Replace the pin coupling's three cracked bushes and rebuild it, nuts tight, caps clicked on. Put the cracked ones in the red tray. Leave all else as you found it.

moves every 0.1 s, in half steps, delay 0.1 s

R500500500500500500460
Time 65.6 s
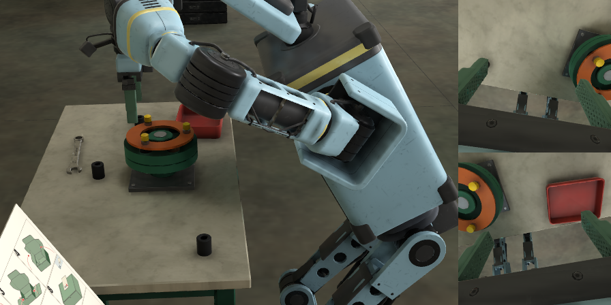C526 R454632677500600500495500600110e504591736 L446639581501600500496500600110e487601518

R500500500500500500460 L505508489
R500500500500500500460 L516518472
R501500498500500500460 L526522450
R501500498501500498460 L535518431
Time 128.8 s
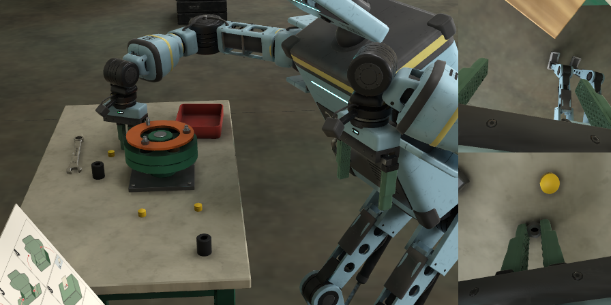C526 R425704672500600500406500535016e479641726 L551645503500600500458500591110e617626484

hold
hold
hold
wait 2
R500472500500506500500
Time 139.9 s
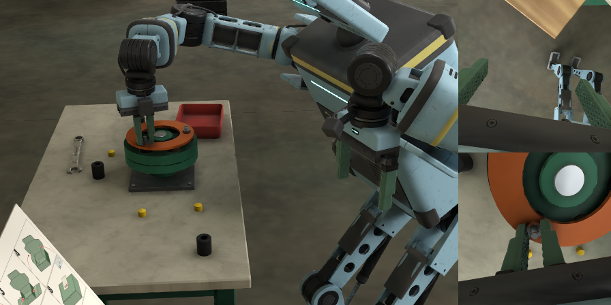C526 R444675618500600500594500533016e467624691 L551645503500600500458500591110e617625484

R500500500500454500500
R500500500500412500500
R500500500500392500500e500502503
R500500500501386498500
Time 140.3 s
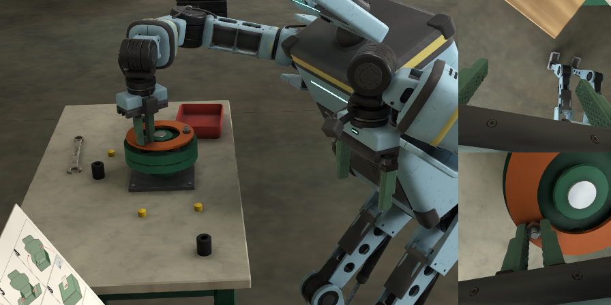C526 R444675618499600500572500570016e467625691 L551645503500600500458500591110e617625484

R500500500501386498500
R500500500501388498500
R500500500501388498500e500502500
R500500500501388498500
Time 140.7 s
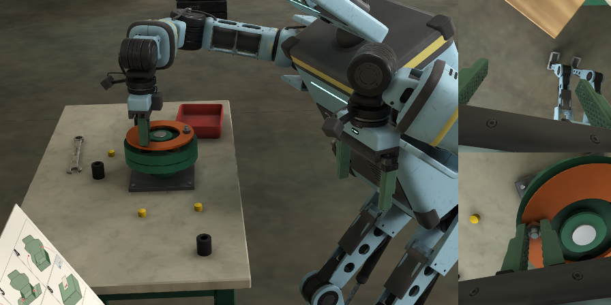C526 R444675618499600499496501600016e467627691 L551645503500600500458500591110e617626484

R500500500501386498500
R500500500503386500500
R500500500503388500500e498502496
R500500500503386500500
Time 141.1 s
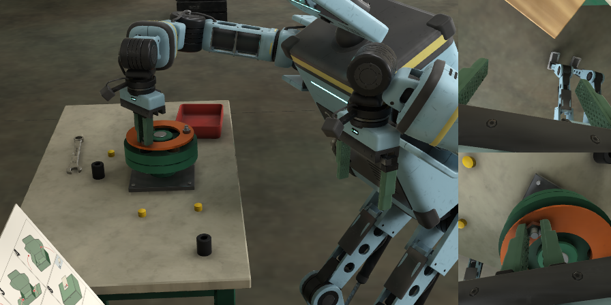C526 R444674618500600499423500564016e467628691 L551645503500600500458500591110e617625484

R500500500503386500500
R500500500503386500500e500504500
R500500500503388500500
R500500500503388500500
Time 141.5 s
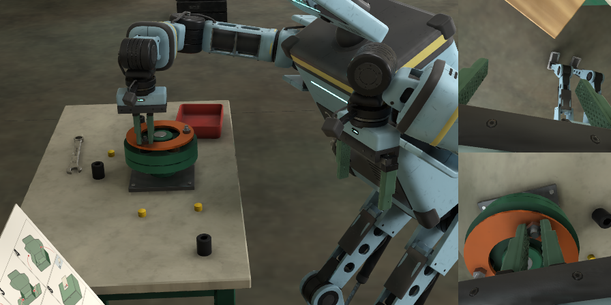C526 R444674618500600499401500486016e467629691 L551645503500600500458500591110e617625484

R500500500501388498500e500500500
R500500500500386500500
R500500500501386498500
R500500500501388498500
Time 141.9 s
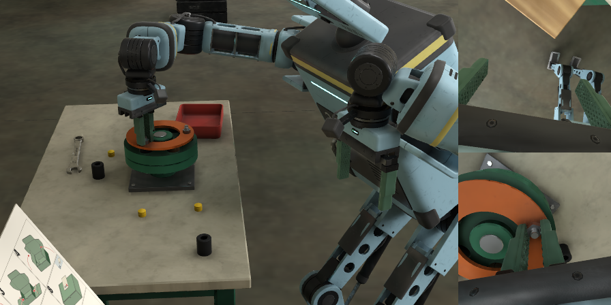C526 R444674618500600500444499417016e466630691 L551645503500600500458500591110e617626484

R500500500501388498500e500502500
R500500500501386498500
R500500500501386498500
R500500500500386500500e500502500
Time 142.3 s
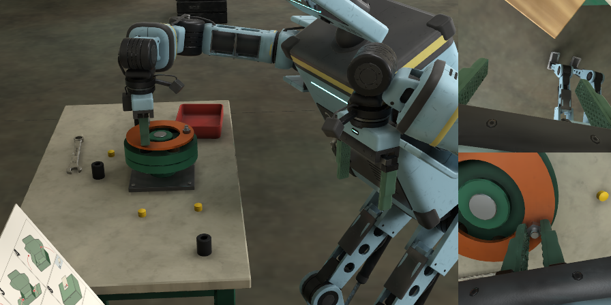C526 R444674618500600500524500403016e466631691 L551645503500600500458500591110e617626484

R500500500500386500500
R500500500501396498500
R500500500503434500500
R500500500500476500500
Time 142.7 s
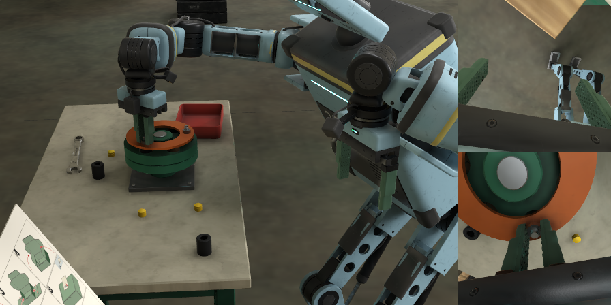C526 R444674618500600500585500448016e466632691 L551645503500600500458500591110e618625484

hold
hold
R500500500500500500510
R500500500500500500509
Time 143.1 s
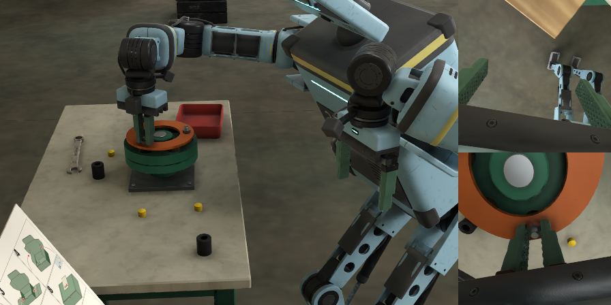C526 R444674618500600500588500452016e466633690 L551645503500600500458500591110e618625484

hold
hold
R500500500500508500500
R500500500500544500500e500492497
R500500500500584500500
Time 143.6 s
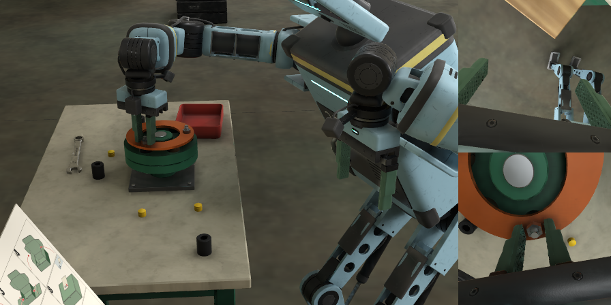C526 R444674618500600500587500450025e466633690 L551645503500600500458500591110e618625484

R500500500500606500500
R500498500499608502500e500496500
R500500500499608502500
R500500500500608500500e502488501
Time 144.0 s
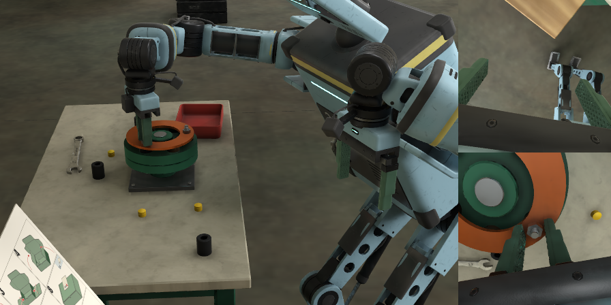C526 R444674618500600500534500406025e466632691 L551645503500600500458500591110e617626484

R500500500500608500500
R500500500500610500500
R500502500500610500500
R500500500500608500500e500494497
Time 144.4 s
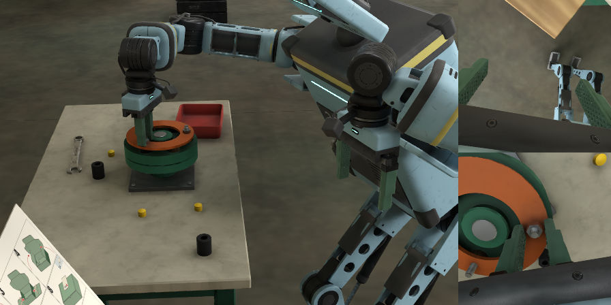C526 R444674618500600500456500410025e466630691 L551645503500600500458500591110e617625484

R500500500500608500500
R500498500500608500500
R500498500499608502500e500490500
R500502500500610500500
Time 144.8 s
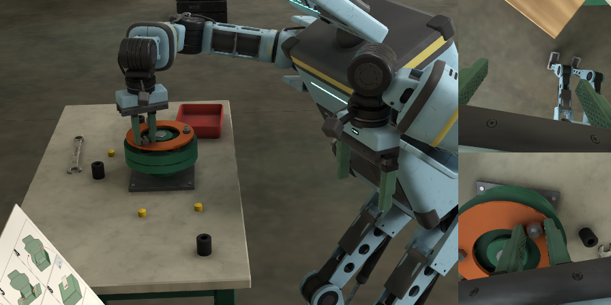C526 R444674618500600500405500470025e466630691 L551645503500600500458500591110e617626484

R500500500500610500500
R500500500500608500500e500492500
R500500500499608502500
R500500500499608502500
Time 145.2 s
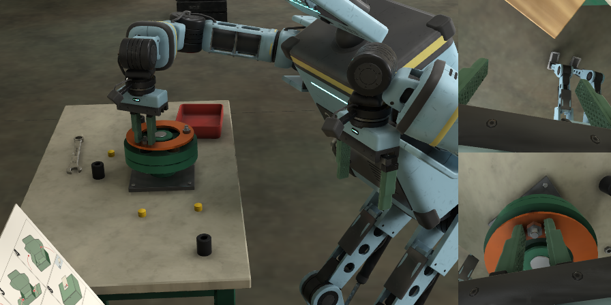C526 R444674618500600500412500548025e467628691 L551645503500600500458500591110e617626484

R500502500500608500500e498496499
R500500500500608500500 Le498504499
R500500500500608500500e503488502
R500500500500610500500
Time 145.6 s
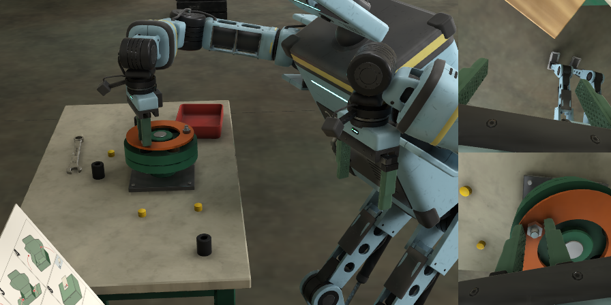C526 R444674618500600500473500596025e467627691 L551645503500600500458500591110e617625484

R500496500499610502500
R500500500499608502500
R500502500500608500500e503488502
R500500500500602500500
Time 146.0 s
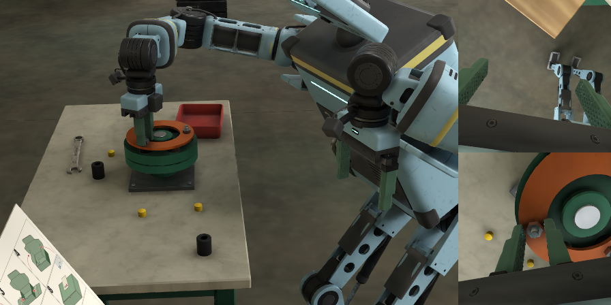C526 R444674618499600500551500586025e467626691 L551645503500600500458500591110e617626484

R500498500499564502500
R500500500500524500500
hold
hold
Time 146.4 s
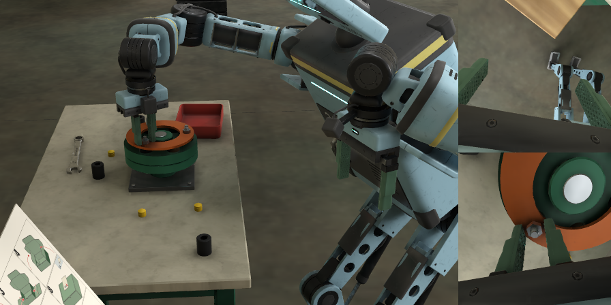C526 R444674618500600500586500551025e467624691 L551645503500600500458500591110e617626484

R502500501500498500483
hold
R500500500
hold
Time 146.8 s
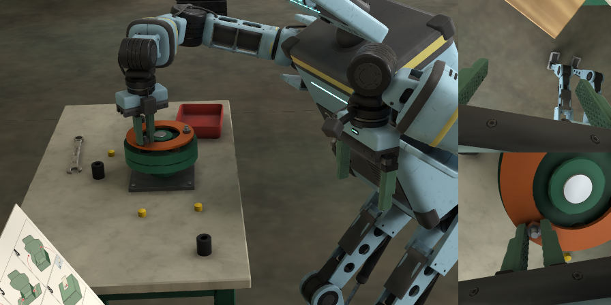C526 R444674618500600500585500552016e467624691 L551645503500600500458500591110e617626484

R500500500500492500500
R500500500500454500500
R500500500500412500500
R500500500500392500500e498506499
